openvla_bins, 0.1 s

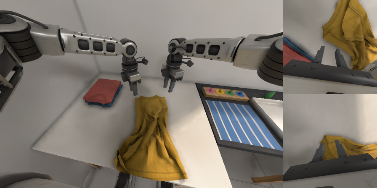R 146 -34 520, -2 78 63, 40 58 -71, 36. L -40 -16 495, 6 76 65, 43 56 -70, 35. Base. Camera 438, 0 -71 -70

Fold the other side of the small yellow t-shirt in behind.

126 129 131 126 135 135 84 130 127 132 128 135 135 82 128 128 128
